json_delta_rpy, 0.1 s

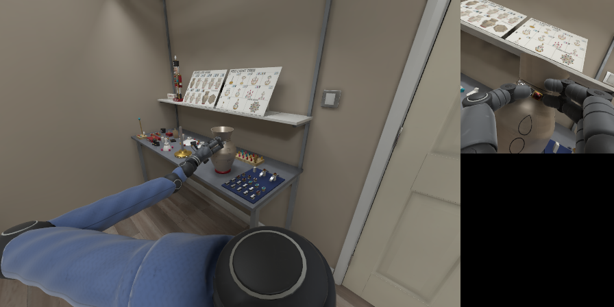R 450 -977 966, -22 -94 28, -87 32 37, 21, tips 0 -22 159, 15 21 160, -15 21 160. Base. Head -72 22. Camera 84 -93 1284, 28 -88 -38, -95 -31 0

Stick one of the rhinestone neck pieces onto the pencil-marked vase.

{}
